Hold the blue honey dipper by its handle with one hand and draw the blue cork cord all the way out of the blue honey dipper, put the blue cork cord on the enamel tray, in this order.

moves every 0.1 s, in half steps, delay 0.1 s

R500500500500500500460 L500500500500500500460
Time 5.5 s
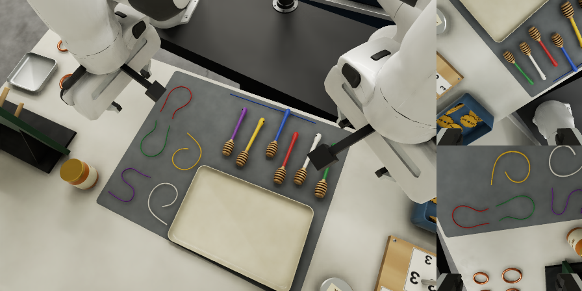C567 R446622330501600500444500417080e490554440 L546607290498600499455500589080e636545371

R501502502499500498460 L497502500497500500460
R507504505499500498460 L493506501494498499460
R513508510498498494500 L487512503489496499500
R520514515495498491460 L481518505482494497500
R529522523494498487474 L472526507475492497469
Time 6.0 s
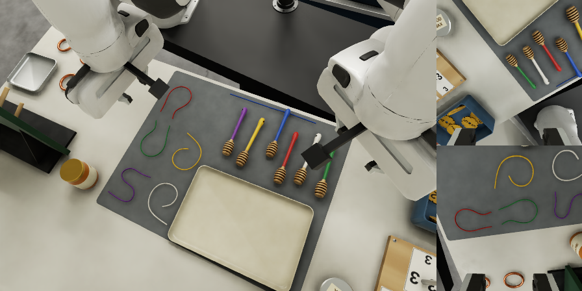C567 R448624332505600498444501417040e490553443 L543610290500600491452508588040e634544372

R538528528492496483500 L468532508468490498500
R543532532491496482500 L465536510463488499500
R547534536489496480500 L463538514463490499500
R551536538490494478500 L463542517463490502500
R551536538490494478500 L462546523463490504500
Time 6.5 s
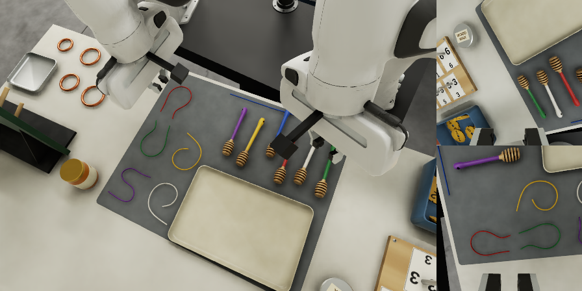C567 R461633341524597489449503414014e489550454 L533620294505591459444536574026e626540377

R550538537488496479500 L463552527464492506500
R550538537488496479500 L462558533465492510500
R549538535488496479500 L462564539467492516500
R548538534488496479500 L465570546474492521500
R546540532488496479500 L473574553481494528500
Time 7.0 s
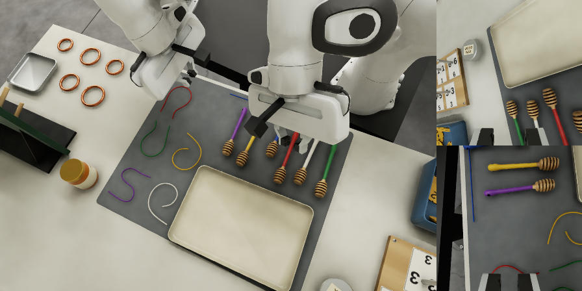C567 R475644351543588480453503412014e486547463 L523636303501574433432550553026e609533380

R543542532488496479500 L478574556489494532500e435486496
R545542531488496479500 L485572555498494535500e438490493
R547546529488496479500 L494568553503494536500
R543548525488496479500 L504564550509492534500
R536548520489496480500 L511558545512492534500
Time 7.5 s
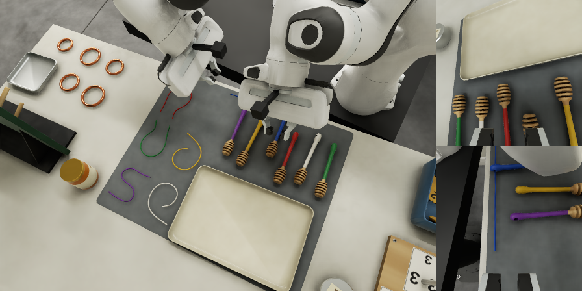C567 R487657359561574472457501410014e481544461 L520655318484570430415526546026e594531376

R528542513489498483500 L513548538512494531500e466498486
R521536507492498486500 L515538532511494527500e461502516
R511528504495498491500 L514528524511494520500e459506535
R506518501498498494500 L511520514507496512500e468506533
R504510499 L509510508504496505500e482504522
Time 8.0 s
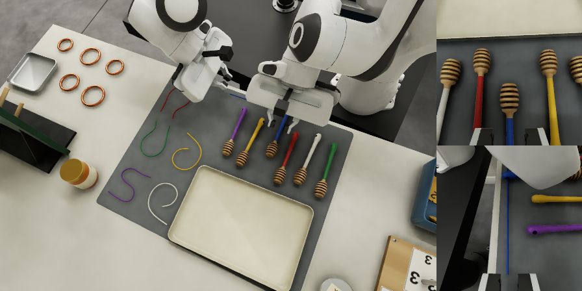C567 R492666361569565469459500409014e483546453 L523665326471570435409500542026e584531380

R502504499499500498500 Le493502511
L502500499500500500500
L499500498
hold
R502504499 L498506501500500500495
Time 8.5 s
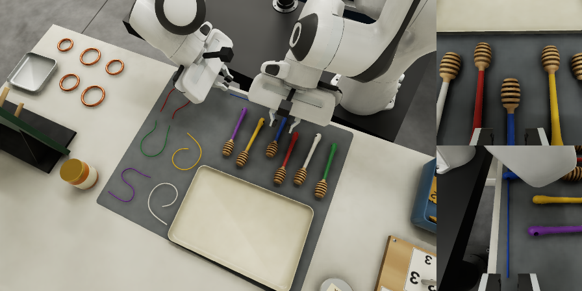C567 R493666361570564468459500409014e484546453 L524665326471570435409500541026e583531381

R509510495 L498516501
R518518491 L497530500
R527532489 L498544501
R527542489e540538483 L500546500
R518536493e534534488 L500532500
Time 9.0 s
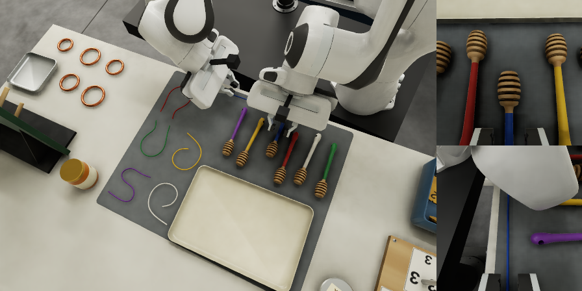C567 R498673359570564468459500409014e491552449 L523675326471571435409500541026e573531365

R506524501 L501516502
R500514500 L501504502500500500477
hold
R500504500 L500500500
hold
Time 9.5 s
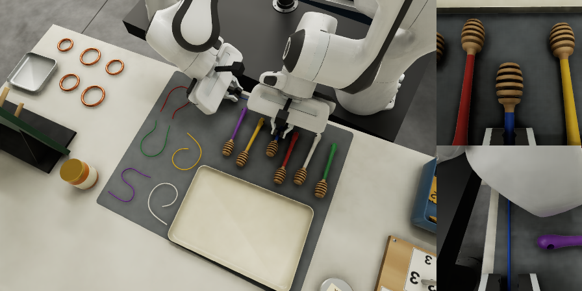C567 R499677359570564468459500409014e494556447 L523676327471570435409500541009e571532362

R500504500
hold
hold
R500502500
hold
hold
R500502500500500500486
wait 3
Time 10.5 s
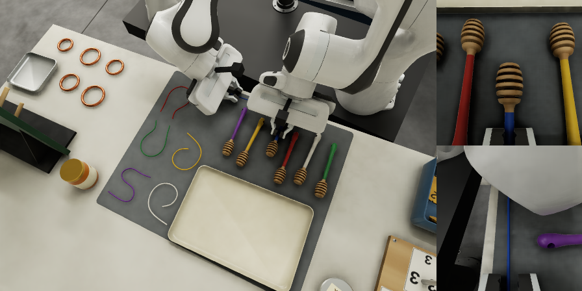C567 R499677359570564468459500409015e494556447 L523676326471570435409500541008e571532362

hold
hold
hold
hold
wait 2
R493496503
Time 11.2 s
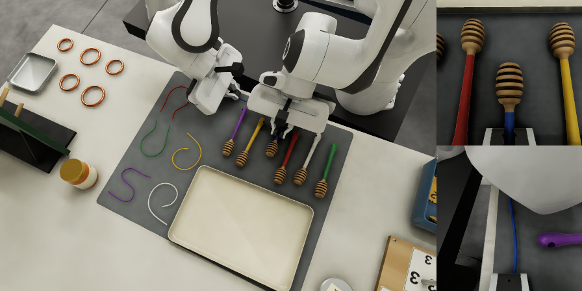C567 R499677359570564468459500409000e494556447 L523676327471570435409500541008e571532362

R479490509500498500500
R461478516500496500500e478478505
R449466520500494500500e468468511
R448450521500494500500e453456518
R454440516502494499500e446452528
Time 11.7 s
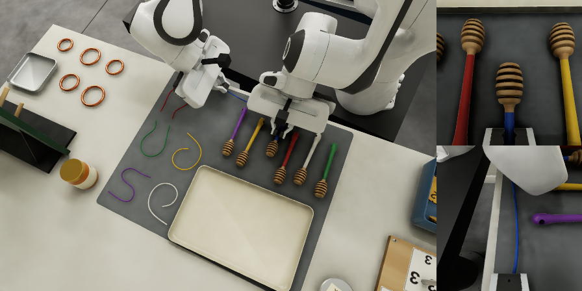C567 R488669363571564471462499407000e486548450 L523676326471571435409500541008e571532362

R468434511502494499500e452460539
R480434503500494500500e468476546
R490448500500494500500
R496466498
R500484497
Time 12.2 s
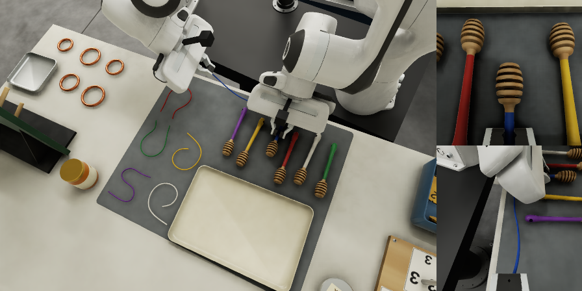C567 R482654364572564474467500406000e479542460 L523676326471571435409500541008e571532362

hold
hold
hold
hold
R499490498
R497476497
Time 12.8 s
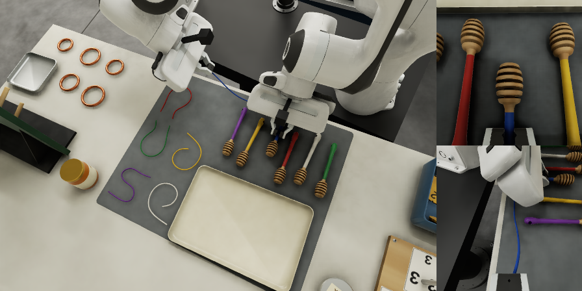C567 R482654364573564475467500406000e479542461 L523676326471570435409500541008e571532362

R498454494500502500500
R497434490500504500500e526524558 L500500500500500500513
R499416480499506498500e554548561
R504406466499506498500e565562545
R511406450499508498500e543540515
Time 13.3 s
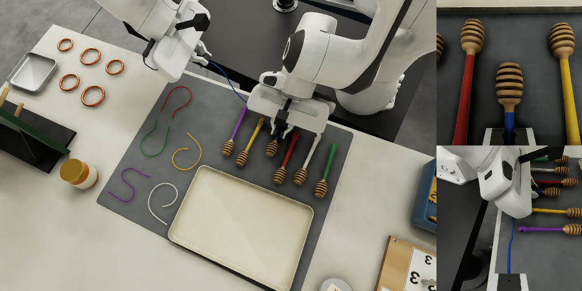C567 R482636360571564471463500407000e489552475 L523676326471571435409500541021e571532362

R514414435499508498500e514510489
R519428421497508497500
R524440412497510497500
R530454404497510497500 L500488500
R533466401497510497500 L499472498
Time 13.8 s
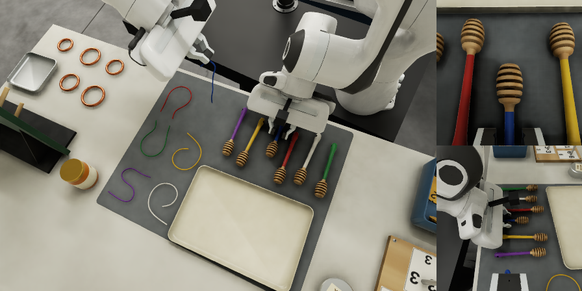C567 R486617343570563466456500410000e491552469 L523676327471570435409500541021e571532362

R535476400497512497500 L498450494502500499500
R535484397497512497500 L497432490503500497500
R538490397496512498500 L494422487503500497500
R537496396496512498500 L492424483504500499500e551522602
R537500396496514498500 L490444485
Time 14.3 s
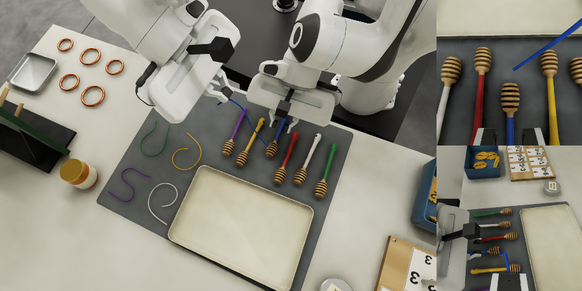C567 R498611312567561458447500415000e491554444 L523659324472572437409500541021e588534391

R537504396496514498500 L493466488503500500500
R538506395497512497500 L497484493
R540508396496514495500e514560425
R538510397495514497500e511568427
R539512402496512498500e501566428
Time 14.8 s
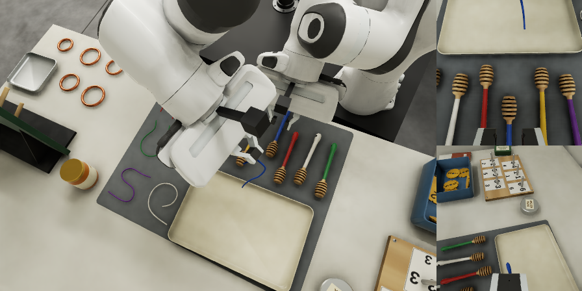C567 R507611286563560451438501421000e494565427 L522653322472573438409500541021e590536397

R529510412497512497500e493560434 L500500500
R525510429497510497500
R518508452495506497500
R509506470496504498500
hold
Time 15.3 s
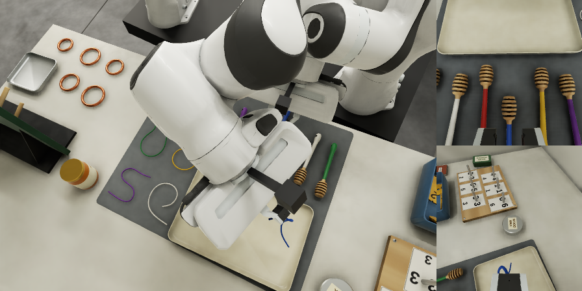C567 R516613265560558445432500427000e492580411 L522653322472573438409500541021e590536396

hold
R500500500
hold
hold
hold
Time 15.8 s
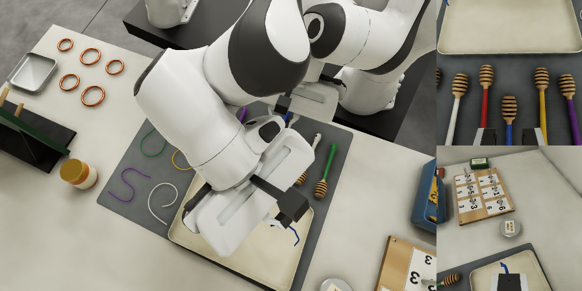C567 R516614263559558444431500428000e492581409 L522653322472573438409500541021e590536396

hold
hold
hold
hold
hold
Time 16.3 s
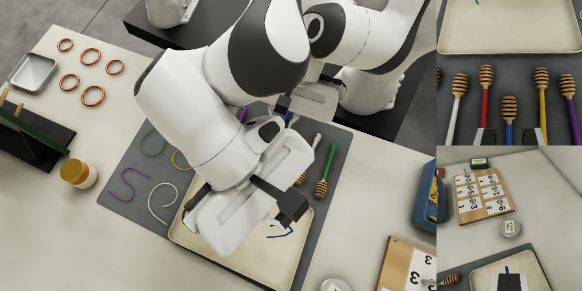C567 R516614263559558444431500428000e492581409 L522653322472573438409500541021e590536396

hold
hold
hold
hold
hold
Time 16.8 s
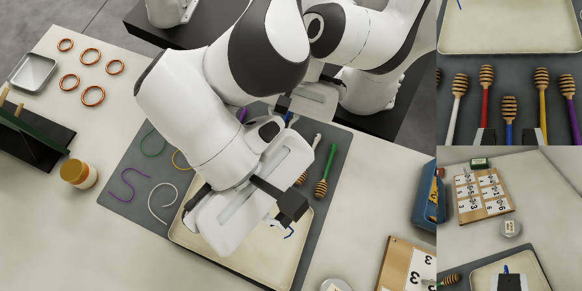C567 R516614263559558444431500428000e492581409 L522653322472573438409500541021e590536396

hold
hold
hold
hold
hold
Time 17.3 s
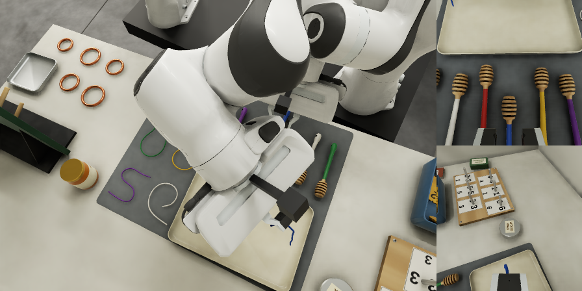C567 R516614263559558444431500428000e492581409 L522653322472573438409500541021e590536396

hold
hold
hold
hold
hold
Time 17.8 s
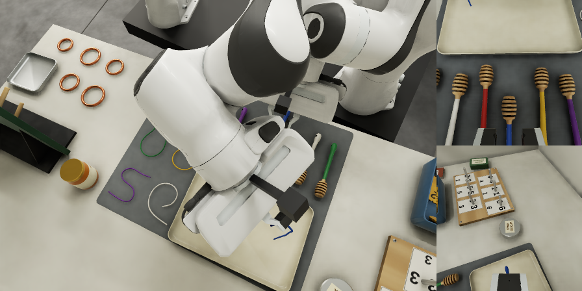C567 R516614263559558444431500428000e492581409 L522653322472573438409500541021e590536396

hold
hold
hold
hold
hold
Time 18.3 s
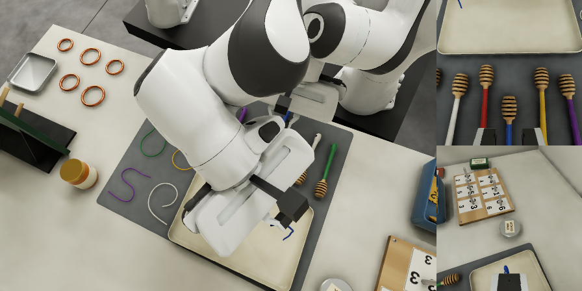C567 R516614263559558444431500428000e492581409 L522653322472573438409500541021e590536396

hold
hold
hold
hold
hold
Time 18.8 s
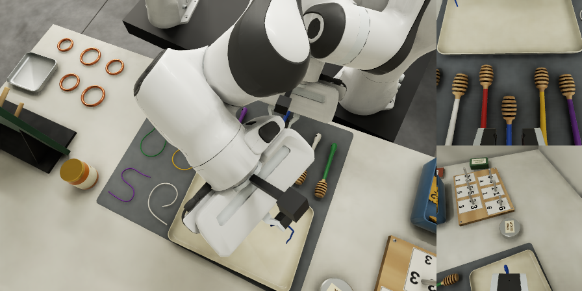C567 R516614263559558444431500428000e492581409 L522653322472573438409500541021e590536396

hold
hold
hold
hold
hold
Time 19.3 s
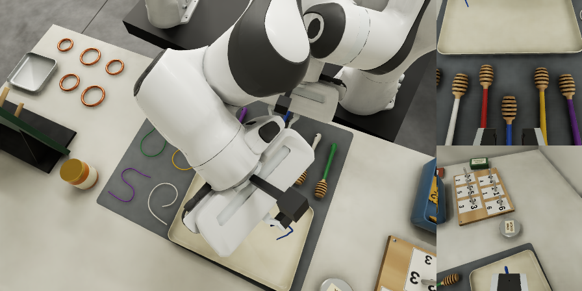C567 R516614263559558444431500428000e492581409 L522653322472573438409500541021e590536396

hold
hold
hold
hold
hold
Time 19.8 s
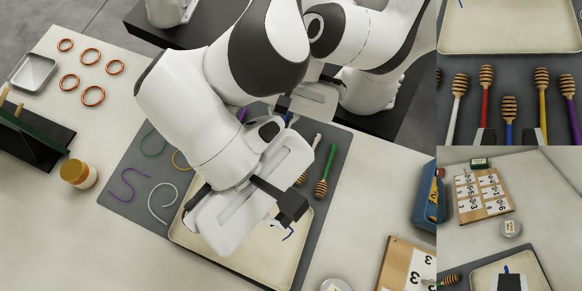C567 R516614263559558444431500428000e492581409 L522653322472573438409500541021e590536396

hold
hold
hold
hold
hold
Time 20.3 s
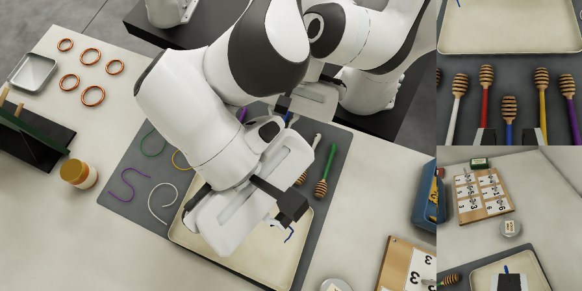C567 R516614263559558444431500428000e492581409 L522653322472573438409500541021e590536396

hold
hold
hold
hold
hold
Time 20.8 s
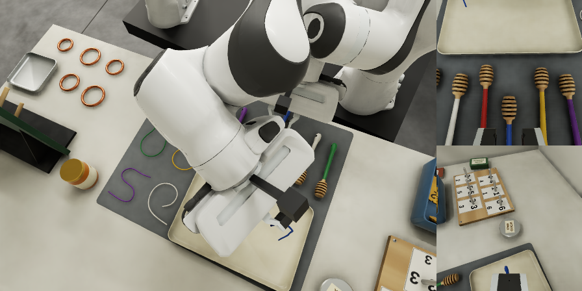C567 R516614263559558444431500428000e492581409 L522653322472573438409500541021e590536396

hold
hold
hold
hold
hold
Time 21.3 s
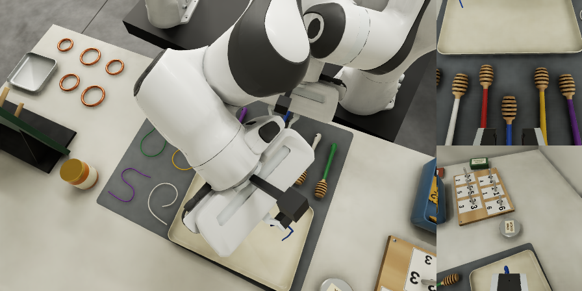C567 R516614263559558444431500428000e492581409 L522653322472573438409500541021e590536396

hold
hold
hold
hold
hold
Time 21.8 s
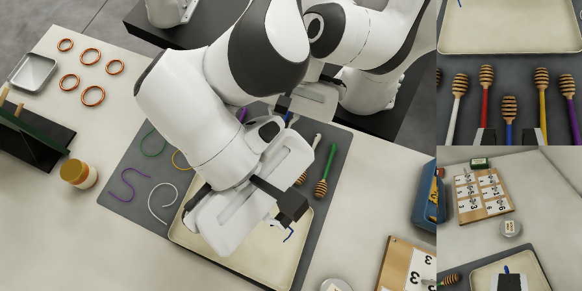C567 R516614263559558444431500428000e492581409 L522653322472573438409500541021e590536396

hold
hold
hold
hold
hold
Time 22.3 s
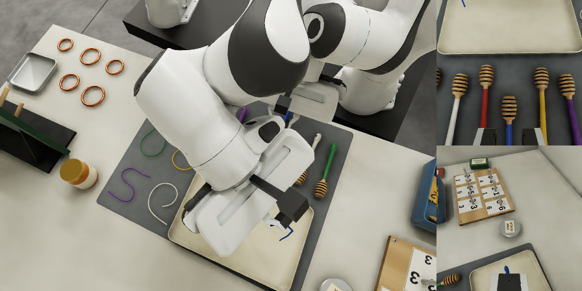C567 R516614263559558444431500428000e492581409 L522653322472573438409500541021e590536396

hold
hold
hold
hold
hold
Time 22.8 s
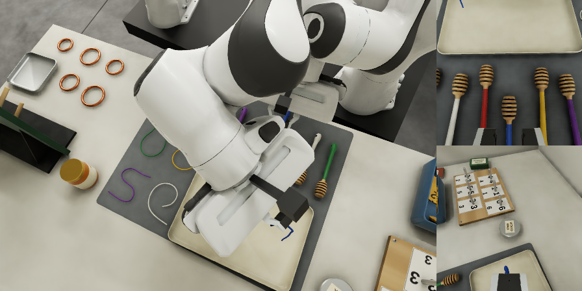C567 R516614263559558444431500428000e492581409 L522653322472573438409500541021e590536396

hold
hold
hold
hold
hold
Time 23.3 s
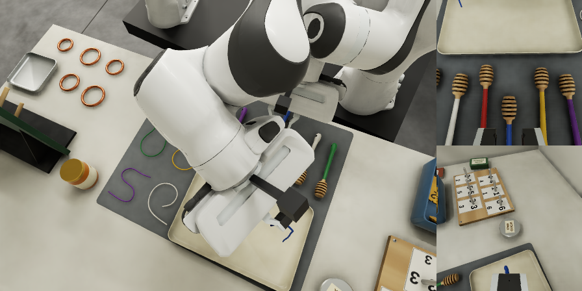C567 R516614263559558444431500428000e492581409 L522653322472573438409500541021e590536396

hold
hold
hold
hold
hold
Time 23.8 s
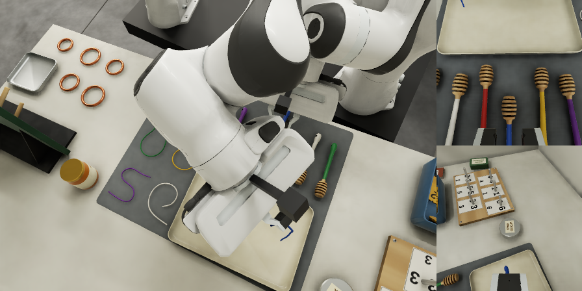C567 R516614263559558444431500428000e492581409 L522653322472573438409500541021e590536396

hold
hold
hold
hold
hold
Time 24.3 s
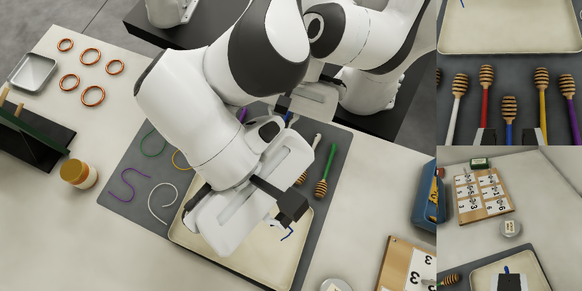C567 R516614263559558444431500428000e492581409 L522653322472573438409500541021e590536396

hold
hold
R500510500
R498522501
R493540503
R485556507501500502500e508514501
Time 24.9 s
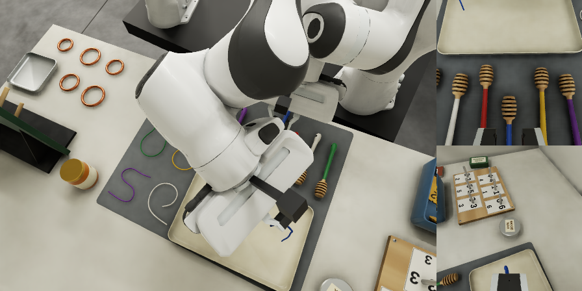C567 R516616263559558444431500428000e492581409 L522653322472573438409500541021e590536396

R472572513e511518504
R463582517503500503500e511514504
R452584523e507508502
R448582524504500502500e504506502
R443578528e503506500
